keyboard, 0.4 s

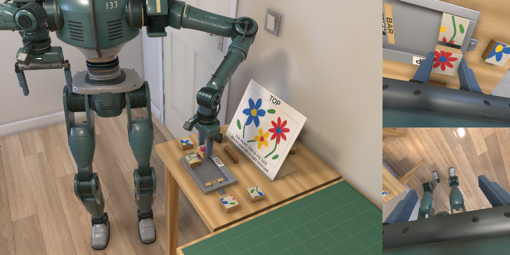R -397 519 908, 0 100 0, -99 0 -16, 110. L 71 805 1012, 0 100 0, -46 0 89, 43. Base. Camera 1666, 2 58 82, 100 -3 0

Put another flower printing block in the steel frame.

L> a6 f14 s3 x13
